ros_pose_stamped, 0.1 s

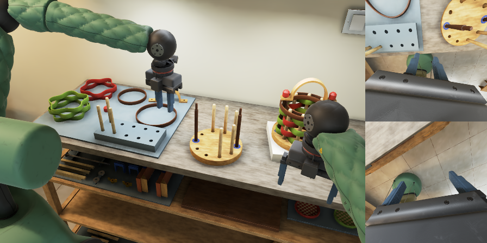R 524 -486 138, 0 0 -100, 0 -100 0, 110. L 598 -9 193, 1 0 -100, -6 -100 0, 34. Camera -93 -517 718, 70 44 -57, 53 -85 -1
right_pose: {position: {x: 0.5243, y: -0.4858, z: 0.1384}, orientation: {x: -1.000, y: 0.000, z: 0.001, w: 0.000}}
right_gripper: {position: 0.1100}
left_pose: {position: {x: 0.5982, y: -0.0089, z: 0.1930}, orientation: {x: 0.999, y: -0.032, z: 0.003, w: 0.002}}
left_gripper: {position: 0.0339}

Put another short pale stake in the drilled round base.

right_pose: {position: {x: 0.5242, y: -0.4858, z: 0.1383}, orientation: {x: -1.000, y: 0.000, z: 0.001, w: 0.000}}
left_pose: {position: {x: 0.5840, y: 0.0459, z: 0.1908}, orientation: {x: 0.999, y: -0.040, z: -0.002, w: 0.000}}
